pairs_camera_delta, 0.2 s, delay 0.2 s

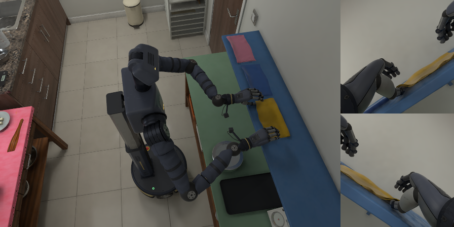R 528 104 1206, 87 -1 50, 39 -60 -70, 36, tips 15 21 124, 21 72 125, 4 73 125, -13 73 122, -28 75 110. L 497 -68 1308, 91 20 37, -42 43 80, 37, tips 15 -21 125, 21 -73 125, 4 -73 125, -12 -73 121, -27 -76 109. Base. Camera 2378, -6 -50 -86

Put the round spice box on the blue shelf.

R: position x=-5 y=+0 z=-1 grip=-1 thumb thumb_x=+0 thumb_y=+0 thumb_z=+0 index index_x=+0 index_y=+0 index_z=+0 middle middle_x=+0 middle_y=+0 middle_z=+0 ring ring_x=+0 ring_y=+0 ring_z=+0 little little_x=+0 little_y=+0 little_z=+0 | L: position x=-4 y=+0 z=-1 grip=-1 thumb thumb_x=+0 thumb_y=+0 thumb_z=+0 index index_x=+0 index_y=+0 index_z=+1 middle middle_x=+0 middle_y=+0 middle_z=+0 ring ring_x=+0 ring_y=+0 ring_z=+0 little little_x=+0 little_y=+0 little_z=+0 | base forward=+0 left=+0 turn_left=+0.0
